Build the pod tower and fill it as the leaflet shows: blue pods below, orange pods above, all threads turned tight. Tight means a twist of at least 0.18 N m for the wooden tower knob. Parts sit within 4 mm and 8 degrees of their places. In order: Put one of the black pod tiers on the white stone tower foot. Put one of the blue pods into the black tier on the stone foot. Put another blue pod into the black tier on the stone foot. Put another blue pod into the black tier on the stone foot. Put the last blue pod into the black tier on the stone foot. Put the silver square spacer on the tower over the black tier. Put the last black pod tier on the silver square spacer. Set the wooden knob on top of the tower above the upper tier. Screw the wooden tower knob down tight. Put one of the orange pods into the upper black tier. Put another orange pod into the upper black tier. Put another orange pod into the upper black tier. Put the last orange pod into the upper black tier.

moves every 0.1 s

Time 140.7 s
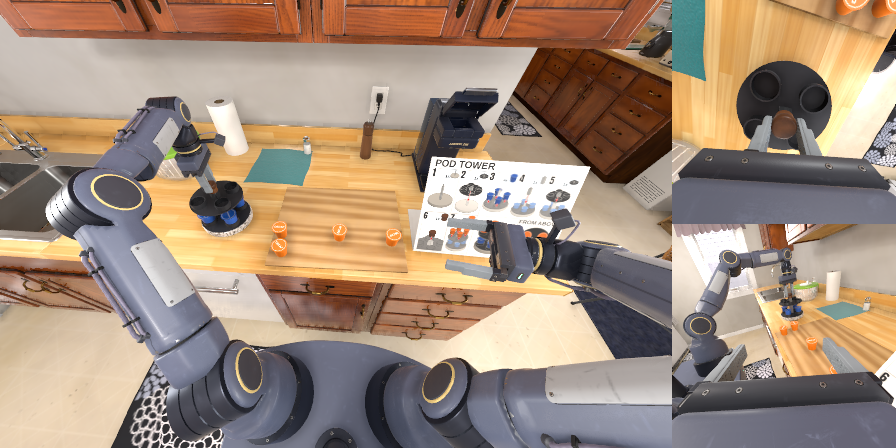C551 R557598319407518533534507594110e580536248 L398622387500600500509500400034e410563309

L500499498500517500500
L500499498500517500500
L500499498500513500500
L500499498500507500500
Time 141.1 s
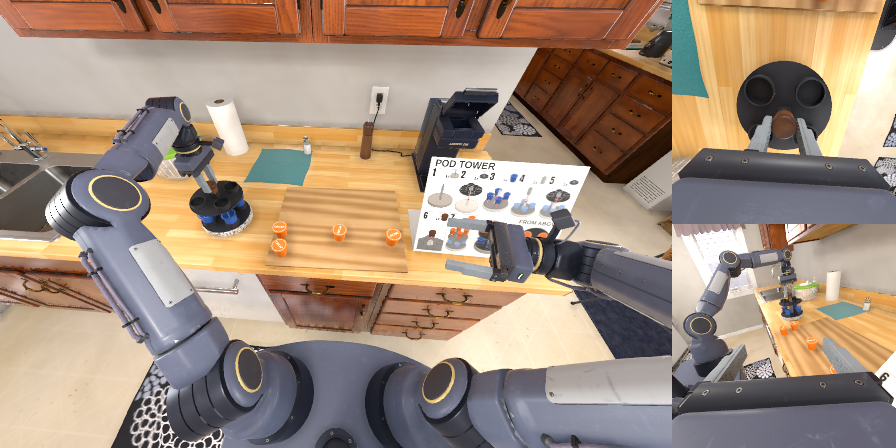C551 R557598319407518533534507594110e580536248 L398622387500600500489500401034e409563309

hold
hold
L500499498500501500532
hold
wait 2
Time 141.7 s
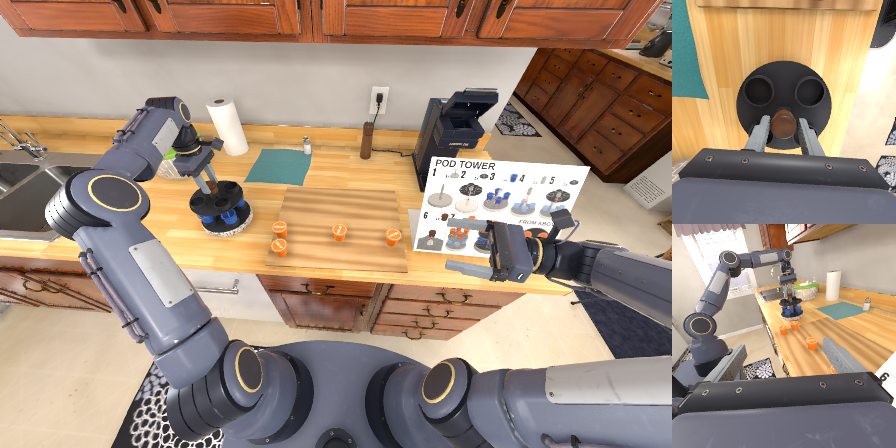C551 R557598319407518533534507594110e580536249 L398622386500600500488500401047e409563309

L500499499
hold
L501496499
L502482498500499500500
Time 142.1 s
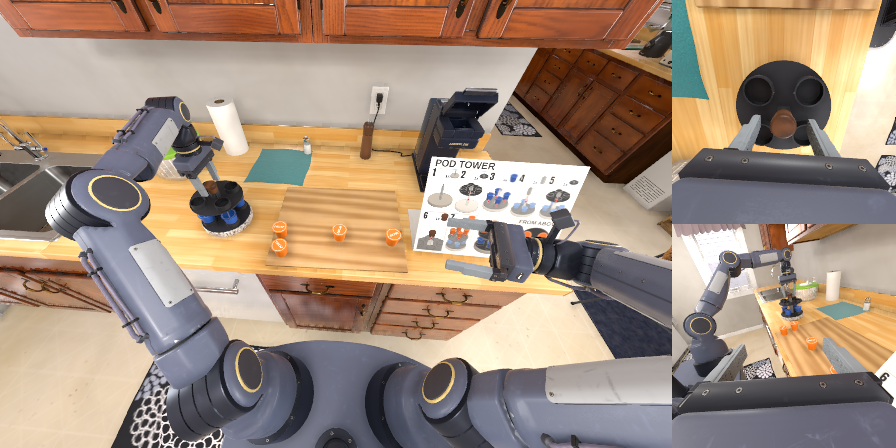C551 R557598319407518533534507594110e581536249 L398622386500600499488500401066e409563309

L504468497501497500500
L511467492502491499500
L518477486502486498500
L522494483502483497500
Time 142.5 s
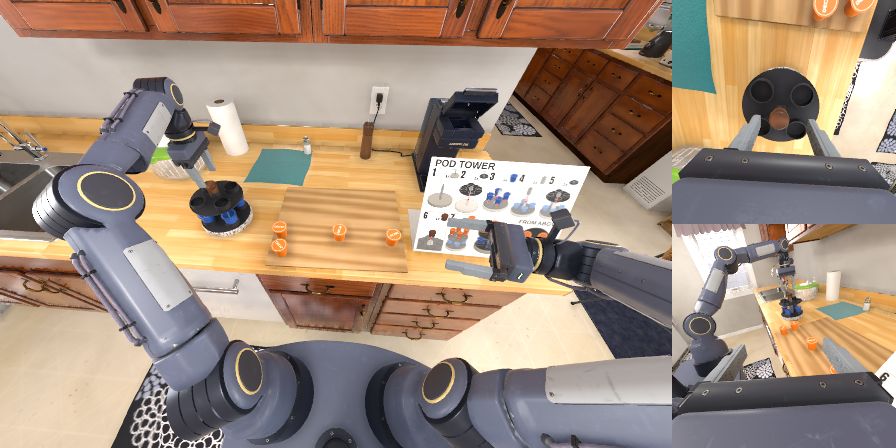C551 R557598319407518533534507594110e580536249 L401611385501600501497501400066e411558305

L523506483502481496500
L523513483502481496500
L523515483502481497500
L523515482503481497500
